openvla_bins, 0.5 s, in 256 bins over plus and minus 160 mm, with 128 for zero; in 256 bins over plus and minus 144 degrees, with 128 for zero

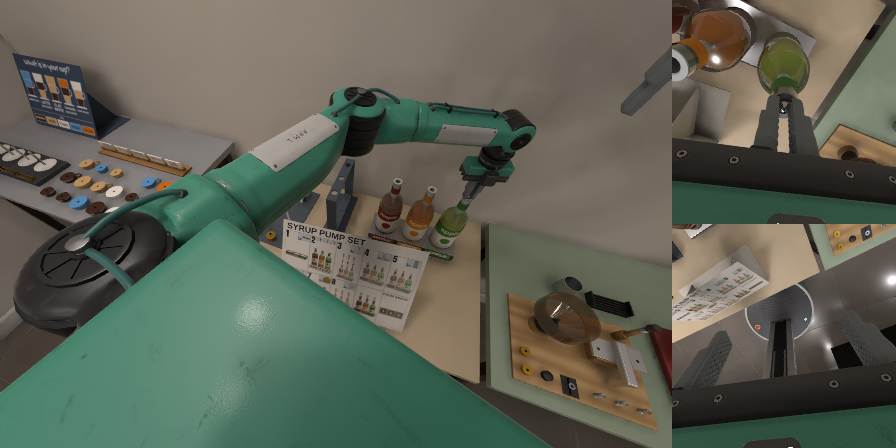R 350 -96 219, 0 58 81, 82 47 -34, 110. L 395 -88 710, 1 58 81, 100 6 -6, 10. Base. Head 35 54. Camera 834, 0 -58 -82

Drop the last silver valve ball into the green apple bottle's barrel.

128 128 128 128 128 128 255 128 128 128 128 128 128 70 128 128 128 128 128
